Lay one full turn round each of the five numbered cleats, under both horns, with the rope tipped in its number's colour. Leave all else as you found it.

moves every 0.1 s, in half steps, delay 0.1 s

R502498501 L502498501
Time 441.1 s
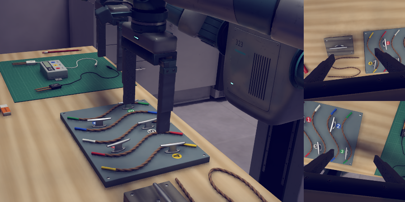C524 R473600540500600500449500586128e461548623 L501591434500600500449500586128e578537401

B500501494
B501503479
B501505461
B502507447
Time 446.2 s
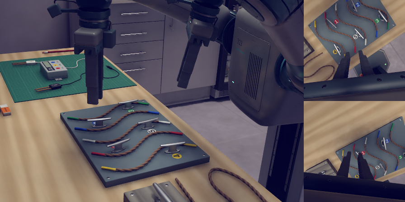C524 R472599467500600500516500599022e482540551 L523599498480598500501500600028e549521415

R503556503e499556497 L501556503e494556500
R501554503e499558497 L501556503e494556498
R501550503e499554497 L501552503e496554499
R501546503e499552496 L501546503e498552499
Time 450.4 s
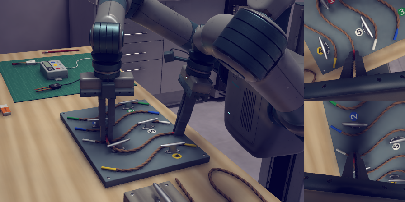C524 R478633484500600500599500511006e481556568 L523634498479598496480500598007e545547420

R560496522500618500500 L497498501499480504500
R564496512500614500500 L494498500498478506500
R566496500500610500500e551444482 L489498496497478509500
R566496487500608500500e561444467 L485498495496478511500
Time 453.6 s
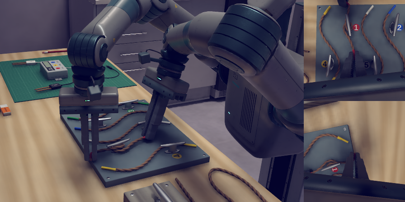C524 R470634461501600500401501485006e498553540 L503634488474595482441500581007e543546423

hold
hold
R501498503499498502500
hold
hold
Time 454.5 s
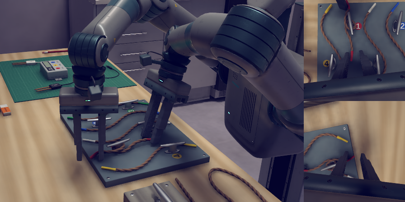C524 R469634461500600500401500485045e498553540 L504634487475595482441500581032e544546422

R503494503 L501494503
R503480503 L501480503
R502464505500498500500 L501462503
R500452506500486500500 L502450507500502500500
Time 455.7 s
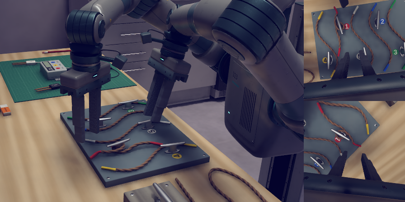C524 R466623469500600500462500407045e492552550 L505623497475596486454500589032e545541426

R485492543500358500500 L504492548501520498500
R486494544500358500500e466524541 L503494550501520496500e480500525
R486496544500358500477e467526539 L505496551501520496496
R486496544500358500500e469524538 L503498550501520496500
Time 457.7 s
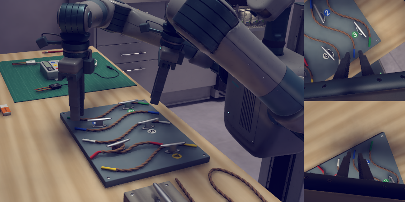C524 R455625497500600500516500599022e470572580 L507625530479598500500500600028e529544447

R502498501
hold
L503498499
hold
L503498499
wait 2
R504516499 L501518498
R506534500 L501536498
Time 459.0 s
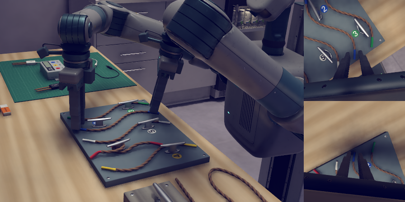C524 R455633498500600500516500599022e469576581 L506632529479598500500500600028e526547447

hold
R502504501 L502504501
hold
R503498499500500500478 L503500499500500500472
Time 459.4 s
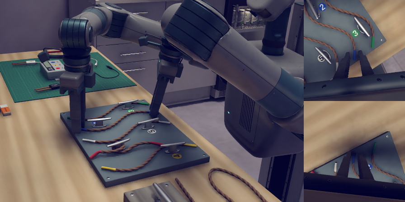C524 R456635498500600500516500599022e468577581 L506634529479598500500500600028e525548447

L502498501
hold
R502498501 L502498501
hold
hold
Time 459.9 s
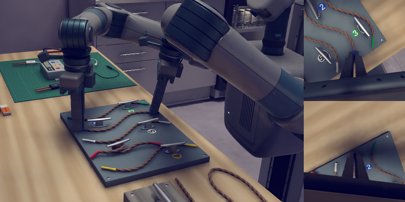C524 R456635498500600500516500599006e468577581 L506635529479598500500500600007e525548447

hold
hold
R503498499
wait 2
R501496504500508500500 L502498501500498500500
R499494510500518500500
R495490520500538500500 L504498501500494500500
R496488530500558500500 L504498499500492500500e504492506
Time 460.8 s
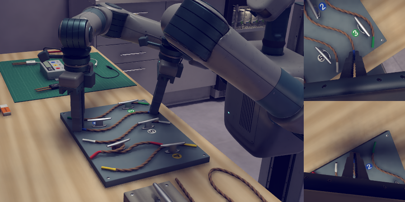C524 R456635498500600500520500598006e468577581 L506635529479598500499500600007e525548447

R499486544500582500500 L504498499500488500500
R506488553500600500500e505474553 L504498499499484502500
R517490559500612500500e507468558 L504498499499482502500
R529494557500620500500 L504498499500482500500
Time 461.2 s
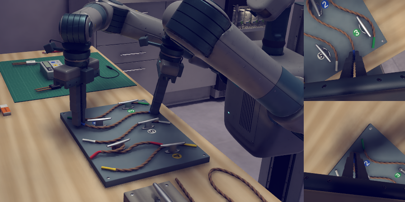C524 R455633504500600500560500580006e469574588 L507634529479598499493500600007e526546449

R539494552500622500500 L503498499500482500500
R544498543500624500500 L502498501500480500500
R551498535501622498500e517464536 L502498501500480500500
R556498528501620498500e520458526 L500498500499480502500
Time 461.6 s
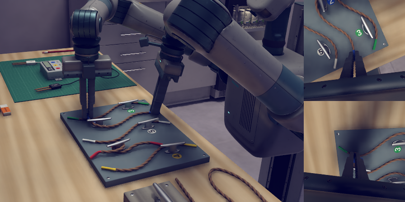C524 R460632514499600500598501520006e471568598 L507634529479598496482500598007e526545451

R561496520501616498500e524454517 L497498497499480504500
R564496510500614500500 L493498495498478506500
R566496498500610500500 L489498494497476509500
R567496484500608500500 L485496495496476511500
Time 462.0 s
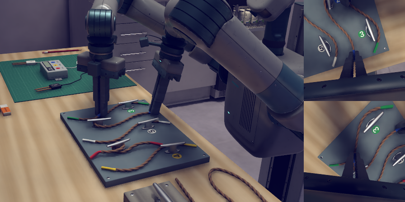C524 R470632518500600500587500451006e475560602 L506634529479597493470500595007e527543453

R560496468500604500500 L483496494496478511500
R554496456501602498500e531450448 L482496491497482509500
R545496446501598498500 L479498488497486508500
R533496437500596500500 L477498487498490506500
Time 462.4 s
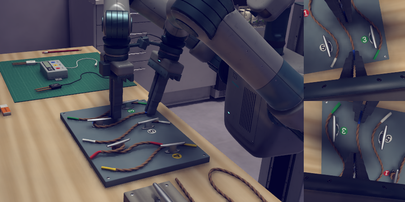C524 R481632513500600500541500409006e480551597 L503634528474596487457501590007e528540457

R520498431500592500500 L471498485499492502500
R507498426500588500500 L467496484e497506490
R493498425498584499500 L464494481500496500500e497508484
R479498427499582502500 L462492480499496502500
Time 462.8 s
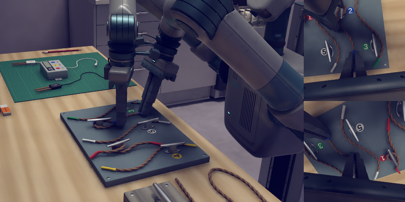C524 R484632502501600501486501401006e486544584 L498634525473595485452501588007e528540457

R465498432497580501500 L462492482499496502500
R449500439499578502500 L461494484499496502500
R437500452497574501500 L457492489499494502500
R427502466499572502500 L455492496500490500500
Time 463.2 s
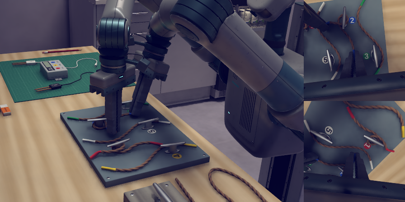C524 R479632490501600501441501420006e489543572 L491633522473595484450501587007e527542455

R419500482499570502500 L456492503500488500500
R418502496499566502500 L461494509500486500500
R423502508499558502500 L464496511499486502500
R431504516499550504500 L466496513501486503500
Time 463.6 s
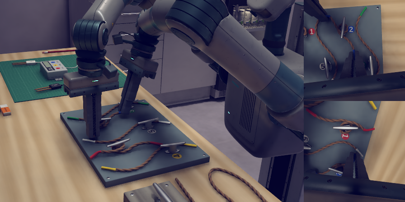C524 R466633486501600501412501452006e489546565 L483632522475595482444501583007e525544457

R443504518499542504500 L470498513501486503500
R455504520499534504500 L475498510501488503500
R467502516499522502500 L483498507499492502500
R476500513499514502500
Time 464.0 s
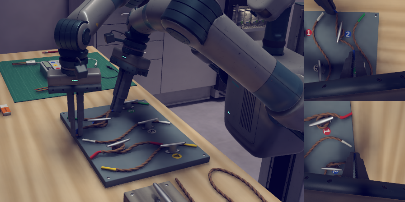C524 R456634489501600500402501478007e488547565 L478632524476595480437500578007e523545461

L507498498e504496501
L526500492502504501500e511492487
R493498502 L543500481502508501500e518488473
R495498502 L552502472500510500500
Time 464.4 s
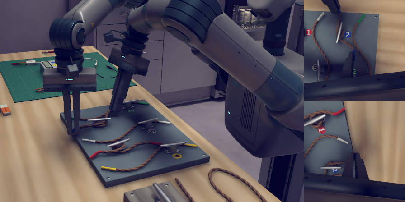C524 R454634491502600501401502486007e488548565 L478632524476595480436500577007e524544462

R499498504 L549508469500508500500
L542514471501506498500
R501500503 L526512480501504498500
hold
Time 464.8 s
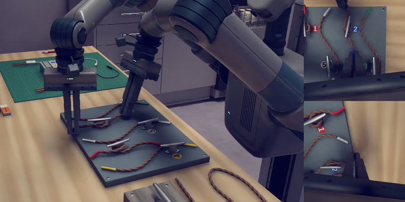C524 R454634491501600500401501485006e488547566 L486633519474595481440499580007e527542455

R501498503
hold
hold
R499498502499498502539 L502500501498500499525
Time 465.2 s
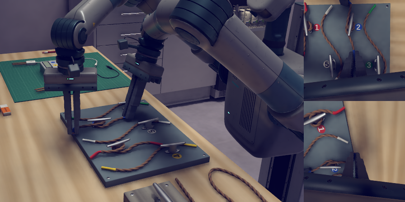C524 R454634491501600500401501485006e488547567 L488634518474595482441500581007e527543453

hold
hold
L502498501
R504494501 L502494501
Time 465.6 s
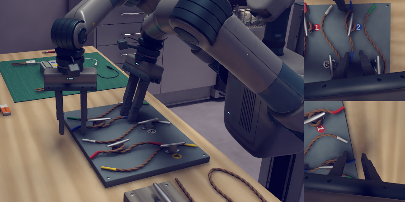C524 R453634491500600500401500485045e488547567 L488634518475595481441501581032e527543454

R504480501 L502480501
R501464503500498500500 L503464499500498500500
R499454508500486500500 L508450488500492500500
R495454520500470500500 L516446474500482500500
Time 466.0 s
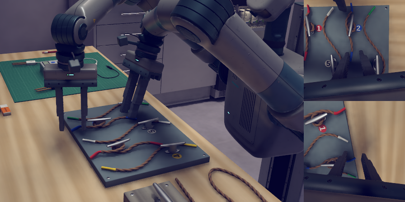C524 R453630491500600500401500484045e488546567 L488631518475595481441501580032e528542453

R490466539500438500500 L526458446500466500500e538472471
R487478559500408500500 L534472423500448500500e544474460
R494486581500382500500 L536484400500434500500e547478451
R503488592500368500500 L533488389500424500500e544484448
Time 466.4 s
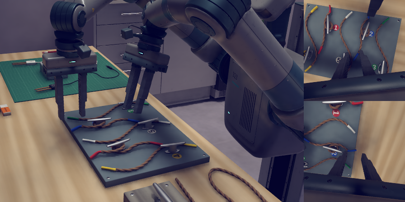C524 R451625499500600500415500447045e487545574 L492624508480595476424500565032e534537449

R519486600500362500500 L523488389500420500500e539490450
R533488603500358500500 L514488395500418500500e531496460
R548490602500358500500e484520615 L499488406498418499500e518502473
R557492601503358499500e490524611 L484490420498418499500e505504485
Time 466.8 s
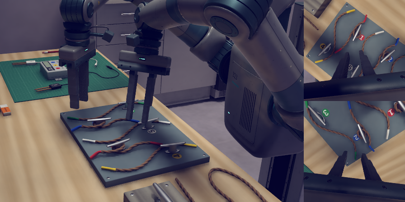C524 R455623516500600499483499402045e482548594 L495622489493595470403500523032e542534440

R570492595503358499500e494526606 L469492438498420499500e489508500
R580494590503358499477e494532600 L457496453498420499496e476512515
R587498582501356498500e495536592 L444498473498420499500e460516530
R592500575501356498500e497538580 L435500492497420501500e448522545
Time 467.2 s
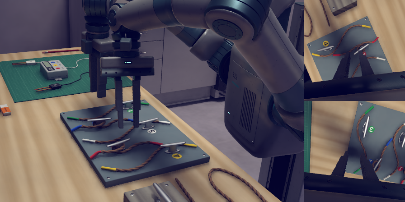C524 R467622532499600500563500423023e481552614 L489621478509595470403501474028e542535439

R593502565501358498500e496538564 L423500515499420502500e436528560
R596502553503358499500e493538549 L416502534499420502500e429536574
R593504542503358499500e489538532 L410504555499420502500
R589506530503358497500e486536516 L408508573497420501500
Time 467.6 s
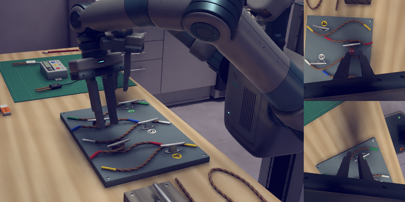C524 R482622543499600500600501498022e481557627 L476621481522595478427501431028e532539448

R579508517503358497500e480536501 L406508592499420502500
R572510507503358497500e476536485 L407510605499420502500
R557510495501366496500e473536475 L413510613499426502500e422594612
R545508486501378498500 L424510611499432502500e428602606
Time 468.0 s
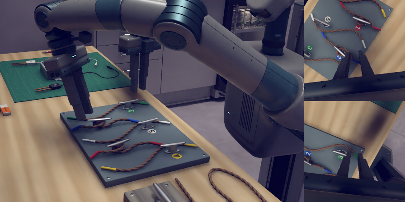C524 R495624547499600500567501574022e478563629 L459623497530595491469501405028e518550466

R529506485501406498500 L444508591499448502500
R519504488501436498500 L465506562499464502500
R512500491501466498500 L486502533501482503500
L497500514
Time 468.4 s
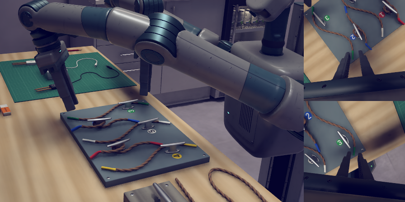C524 R500625545500600500519500598022e475568624 L449624512532595499498500400028e509564482

hold
L503498499500500500500
hold
hold
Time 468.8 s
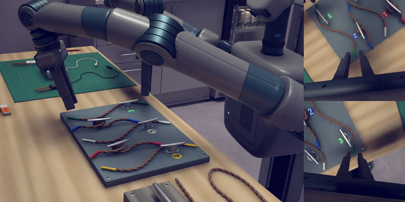C524 R500625544500600500516500599022e474568624 L449624513531595500500500400028e508565484

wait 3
L505498498
R503500497 L506498496
hold
hold
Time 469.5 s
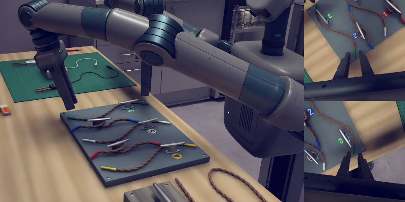C524 R500625544500600500516500599022e474569624 L449625513531595500500500400028e508565484

R503498499
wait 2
R503516499 L504516501500496500500
R503534499 L503534503500492500500e489524483
R502546501 L503546503
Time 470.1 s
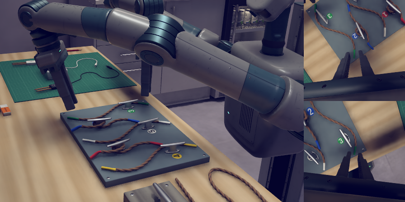C524 R500626544500600500516500599022e474569624 L449625513531595500500500400028e508565483

R503542499 L502544501
R503530499 L503532499
R504520499 L503518499
L503508499
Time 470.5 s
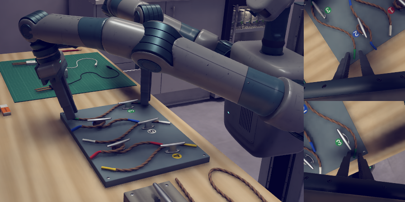C524 R500633544500600500516500599022e472573623 L449633513532595501504500400028e507568480

hold
hold
R503498499500500500478 L504498499500500500472
L504498499
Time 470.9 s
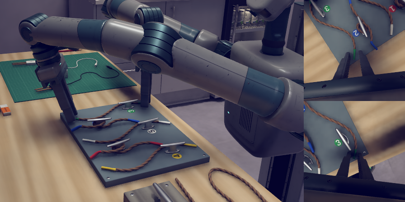C524 R500635544500600500516500599022e472574623 L449634513532595501504500400028e507569479

hold
hold
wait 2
R504498495500508500500
R506496489502518501500 L503498499500498500500
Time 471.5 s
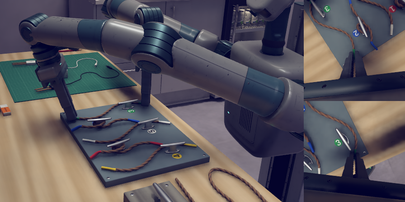C524 R500635544500600500516500599006e472574623 L449634513532595501504500400006e507569479

R509492480502538501500 L503498499500494500500
R511488470499556502500e508466471 L503498497502492501500
R507486456499580502500e511456464 L503498497501488503500
R501486445499600502500e512452455 L503498497499486502500
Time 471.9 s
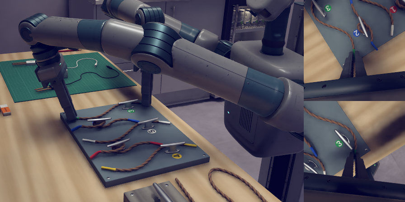C524 R501634541500600500540500592006e473568618 L449634513532595502507500400006e507568478

R489490441500614500500e512454453 L505498498500484500500
R477494441500622500500e513458458 L503498497500484500500
R466496447499624502500e514462467 L504498495500482500500
R459496454499622502500e515466471 L503498497500482500500
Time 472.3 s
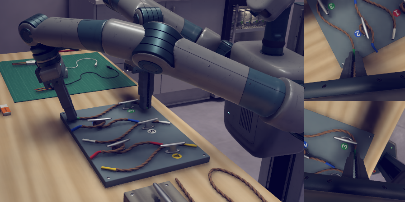C524 R499632532501600501584499554006e475562612 L449634513531595505515500401006e507568477

R454496462499620504500e514468479 L506498496500482500500
R449498469499618502500e514470484 L505498498500482500500
R444498478499616502500 L509498499500480500500
R441498487499614502500 L511498500500480500500
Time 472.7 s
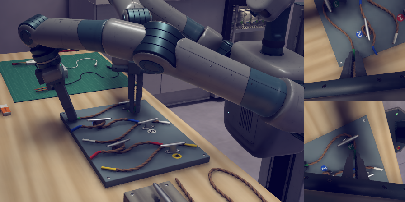C524 R492632525501600501599499484006e477556607 L449634512531595508526500403006e508567475

R438496501499610502500 L516498502500478500500
R438496514499608502500 L520498505501478503500
R441494528499604502500e516480527 L523498508499480502500
R449496541501602503500 L524498509500482500500
